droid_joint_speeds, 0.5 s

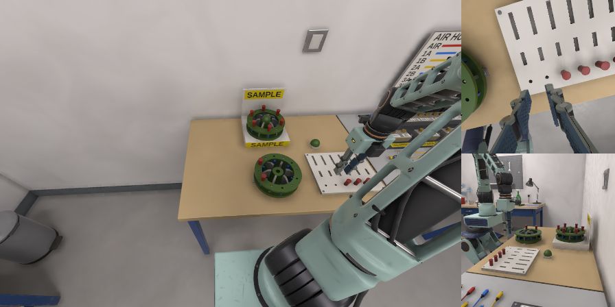R joints 65 24 25 111 -13 48 -33, 350 -309 927, 0 1 -100, -1 -100 -1, 28. Torso joints 330. Base. Camera -3 130 1462, 65 -4 -76, -6 -100 0

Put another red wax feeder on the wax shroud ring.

[0.04, 0.32, -0.12, -0.23, -0.10, -0.09, -0.11, 0.80, 0.000, 0.000, 0.000, 0.000]
